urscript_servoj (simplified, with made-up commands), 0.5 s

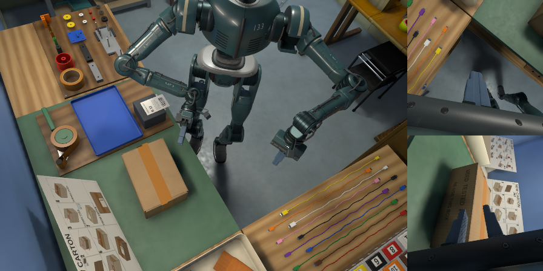R joints 46 45 -96 121 -29 -86 12, 459 -170 136, 94 -11 -31, 31 -2 95, 30. L joints 82 45 -77 94 80 -81 17, 548 197 257, 26 -15 -95, -51 -86 0, 0. Torso joints 469. Base. Camera 1056 -132 1268, -49 4 -87, -10 99 11
right: servoj([0.8080, 0.7818, -1.6712, 2.1202, -0.5023, -1.5080, 0.2007])
right: rq_move(186)
left: servoj([1.4303, 0.7935, -1.3390, 1.6439, 1.3915, -1.4153, 0.3004])
left: rq_move(255)
set_torso([0.469])
set_base([0.000, 0.000, 0.0000])

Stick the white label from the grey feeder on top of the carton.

right: servoj([0.8085, 0.7819, -1.6699, 2.1193, -0.4990, -1.5056, 0.2019])
left: servoj([1.4299, 0.7923, -1.3392, 1.6419, 1.3915, -1.4146, 0.2996])
set_base([-0.020, 0.080, -0.2965])
